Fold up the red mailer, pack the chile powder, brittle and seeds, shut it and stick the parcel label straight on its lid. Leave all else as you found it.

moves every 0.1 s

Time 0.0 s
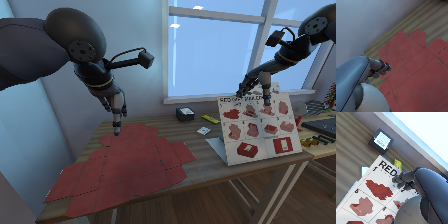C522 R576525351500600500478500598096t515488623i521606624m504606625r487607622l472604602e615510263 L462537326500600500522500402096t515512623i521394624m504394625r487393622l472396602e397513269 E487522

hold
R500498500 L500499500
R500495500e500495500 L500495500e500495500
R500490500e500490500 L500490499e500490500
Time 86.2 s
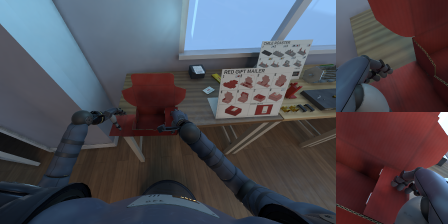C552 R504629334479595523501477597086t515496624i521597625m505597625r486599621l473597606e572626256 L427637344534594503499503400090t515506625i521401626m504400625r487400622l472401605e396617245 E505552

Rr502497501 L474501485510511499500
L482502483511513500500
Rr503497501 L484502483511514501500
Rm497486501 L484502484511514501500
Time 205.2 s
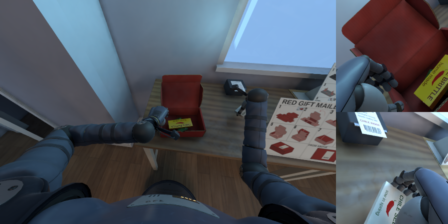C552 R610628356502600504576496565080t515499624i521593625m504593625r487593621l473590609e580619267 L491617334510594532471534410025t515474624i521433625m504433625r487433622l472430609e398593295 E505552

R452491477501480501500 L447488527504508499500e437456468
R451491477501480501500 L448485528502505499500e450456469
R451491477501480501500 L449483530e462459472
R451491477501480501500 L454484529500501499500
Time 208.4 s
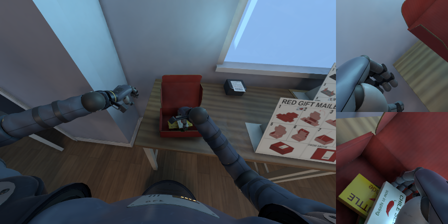C552 R519636342500600503478497598080t515499624i521593625m504593625r487593621l473590609e574622263 L453605356515593534464537415025t515474624i521433625m504433625r487433622l472430609e369565275 E505552

hold
hold
Rt499508501i500495501m500498500r500498500
Rt501500500i499500500m499500500r500500499
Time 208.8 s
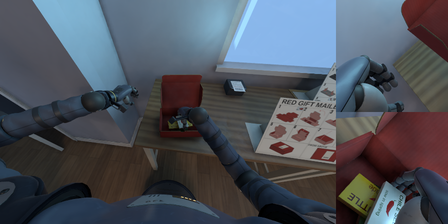C552 R519636342500600503478497598080t515498624i521593626m504593625r487593622l473590609e574622263 L453605356515593534464537415025t515474624i521433625m504433625r487433622l472430609e369565275 E505552

Rt500499500i500502500m500502500r500502499l500501499
Rt500498500i500503500m500503500r500503500l500503499
Rt500497500i500504500m500504500r500504500l500504498
Rt500495500i500506500m500507500r500508500l500507497
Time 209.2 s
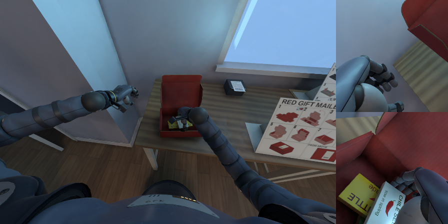C552 R519636342500600503478497598086t515495624i521597626m503596625r487596621l473591608e574622263 L453605356515593534464537415025t515474624i521433625m504433625r487433622l472430609e369565275 E505552

Rt500497500i500505500l500508497
Rr500504500
Rm501501500l499507497
Rl499505497
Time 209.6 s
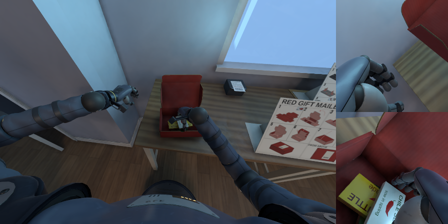C552 R519636342500600503478497598095t515492624i521602625m503602625r487602621l473597606e574622263 L453605356515593534464537415025t515474624i521433625m504433625r487433622l472430609e369565275 E505552

Rl499504498
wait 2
R500498500 L500498500
R500493500e501492500 L500492500e500491500
R501485500e501484500 L500484500e500483500
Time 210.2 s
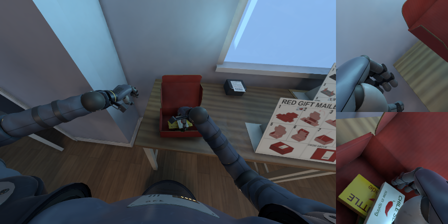C552 R519635342500600503478497598095t515492624i521602625m504602625r487602621l473600605e574622264 L453605356515593534464537415025t515474624i521433625m504433625r487433622l472430609e369565275 E505552

R501477500e500479501 L500477500e500478499
R500473499e499478503 L500474499e499477499
R500475499e499478502 L500476500e499478499
R500478500e500479500 L500478500e500479500
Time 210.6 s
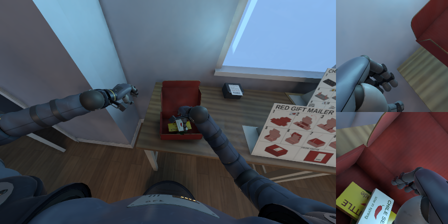C552 R519634342500600503478497598095t515492624i521602625m504602625r487602621l473600605e574622264 L453603356515593534464537415025t515474624i521433625m504433625r487433622l472430609e368564275 E505552

R500479500e500479500 L500479500e500479500
R500479500e500479500 L500479500e500479500
R500480500e500479500 L500480500e500479500
R500481500e500479499 L500481500e500480500
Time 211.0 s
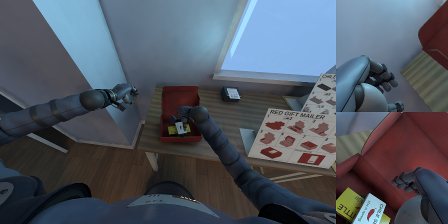C552 R519634342500600503478497598095t515492624i521602625m504602625r487602621l473600605e574622264 L453604356515593534464537415025t515474624i521433625m504433625r487433622l472430609e368564275 E505552

R500485500e501480497 L500485500e500481500
R500492500e501487497 L500492500e500488500
hold
hold
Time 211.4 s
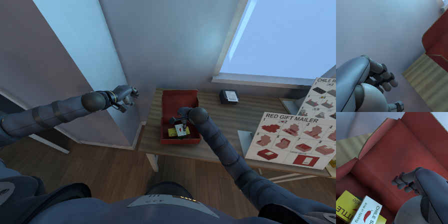C552 R519636342500600503478497598095t515492624i521602625m504602625r487602621l473600605e574622263 L453606356515593534464537415025t515474624i521433625m504433625r487433622l472430609e369565275 E505552

hold
hold
R503501490502500501500t500502500i500499500m500499500r500497500l500498501 L510496507501502500500t500498500i500501500m500501500r500502500l500502500
R506504479504499501500t500510500i500490500m500490500r500489500l500495502 L520493517501503500500t500496499l500503500
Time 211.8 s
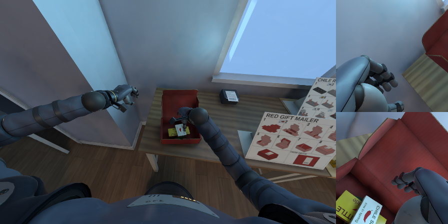C552 R519636340499600504478496598094t515493624i521601626m504602625r487602621l473600605e576623262 L454605357515593535463538415025t515473624i521433625m504433625r487433622l472430609e370565277 E505552

R509507469506499502500t500511500i500488500m500488500r500488500 L531491526501504500500t501487497i500506499m500503500
R511509464508499502500t500505500i500495500m499500500r500496500l499499501 L536489531502504499500t500496499i500501500m500501500
R510508467507498502500t500511500i500497500m500498500r500497500l499498501 L533490527502504499500t501489497i500506498m500503499
R507505473505498502500t500502500m500497500 L525492521501503500500t499503501i501500500m500501500
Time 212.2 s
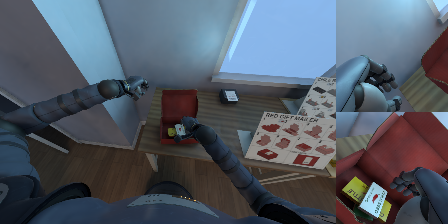C552 R523639327496599514476486596076t515503625i521592626m504596626r487593621l472594607e584625244 L468601369518592535458540418013t516465623i521437625m504435625r487435622l472433609e379570290 E505552

R505504477504499501500t500513500i500494500 L520494518501502500500t500495499i500504499m500503499
R505505478504499501500t501525497i500486499m500491499 L520494518501502499500t499508503i500497502m500499501
R506506479505499501500t500497500i500500499m500499500 L521493518501503499500i500497501m500499501
R507506479505499501500i500504500 L522493518501503500500t499507502i500497501e517497518
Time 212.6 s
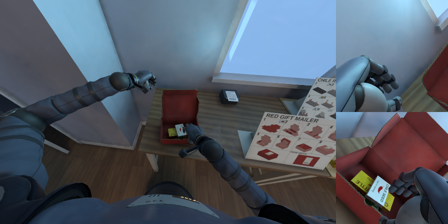C552 R525641317495598521475479594047t516522624i521581625m504587625r487590621l472592608e590623231 L477598377520591535455540420016t515468624i521437625m504436625r487435622l472433609e388571299 E505552

R506505478504499502500 L521493518502503500500e517496517
R506507478504500502500m500501500 L522493518502503499500
R507517476505500501500 L533495521501503499500
R507526475506499501500 L543495522501503499500
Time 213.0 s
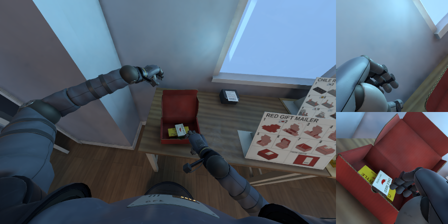C552 R528645308492596528475471593070t515505625i521589626m504590625r487590621l472592608e595619216 L488596386522591536452542423019t515470625i521436625m504436626r487435622l472433609e398570308 E505552

R505526482504499501500 L541498516501502500500
R503522492502500501500 L533500509
R501519498501500501500 L528501506500501500500
R500517499501500500500 L528502506e525499511
